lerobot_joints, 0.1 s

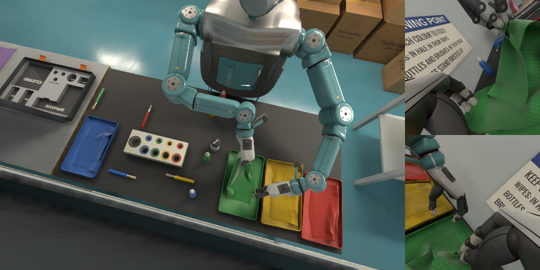R joints 87 2 -85 90 38 -80 73, 526 107 160, 9 5 -99, 96 27 10, 0, tips 15 40 125, 22 50 126, 3 47 126. L joints 67 40 -65 57 125 -51 -72, 624 214 73, 14 -35 -93, -45 81 -38, 50, tips 15 -14 124, 21 -79 125, 4 -79 125. Torso joints 285. Base. Camera 805 -18 1003, -38 -8 -92, -24 97 2
{"right_j1.pos": 86.8, "right_j2.pos": 1.9, "right_j3.pos": -84.7, "right_j4.pos": 89.6, "right_j5.pos": 38.1, "right_j6.pos": -79.7, "right_j7.pos": 73.2, "right_grip.pos": 0, "right_thumb_x.pos": 15.3, "right_thumb_y.pos": 40.2, "right_thumb_z.pos": 125.2, "right_index_x.pos": 22.4, "right_index_y.pos": 49.9, "right_index_z.pos": 125.6, "right_middle_x.pos": 2.9, "right_middle_y.pos": 47.0, "right_middle_z.pos": 125.9, "left_j1.pos": 67.5, "left_j2.pos": 39.9, "left_j3.pos": -64.7, "left_j4.pos": 57.4, "left_j5.pos": 125.1, "left_j6.pos": -51.0, "left_j7.pos": -72.1, "left_grip.pos": 52, "left_thumb_x.pos": 14.9, "left_thumb_y.pos": -13.8, "left_thumb_z.pos": 124.4, "left_index_x.pos": 21.2, "left_index_y.pos": -79.3, "left_index_z.pos": 125.5, "left_middle_x.pos": 4.0, "left_middle_y.pos": -79.1, "left_middle_z.pos": 125.2, "t1.pos": 284.6, "forward.pos": 0.0, "left.pos": 0.0, "turn_left.pos": 0.0}

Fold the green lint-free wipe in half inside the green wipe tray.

{"right_j1.pos": 88.3, "right_j2.pos": 2.3, "right_j3.pos": -83.2, "right_j4.pos": 90.8, "right_j5.pos": 38.6, "right_j6.pos": -79.2, "right_j7.pos": 71.6, "right_grip.pos": 0, "right_thumb_x.pos": 17.6, "right_thumb_y.pos": 61.8, "right_thumb_z.pos": 116.6, "right_index_x.pos": 19.3, "right_index_y.pos": 37.3, "right_index_z.pos": 119.9, "right_middle_x.pos": 4.5, "right_middle_y.pos": 39.9, "right_middle_z.pos": 122.0, "left_j1.pos": 66.5, "left_j2.pos": 42.8, "left_j3.pos": -63.4, "left_j4.pos": 60.1, "left_j5.pos": 126.3, "left_j6.pos": -53.0, "left_j7.pos": -72.1, "left_grip.pos": 53, "left_thumb_x.pos": 14.7, "left_thumb_y.pos": -14.3, "left_thumb_z.pos": 124.4, "left_index_x.pos": 21.1, "left_index_y.pos": -78.8, "left_index_z.pos": 125.4, "left_middle_x.pos": 4.1, "left_middle_y.pos": -79.1, "left_middle_z.pos": 125.2, "t1.pos": 284.5, "forward.pos": 0.0, "left.pos": 0.2, "turn_left.pos": 0.0}
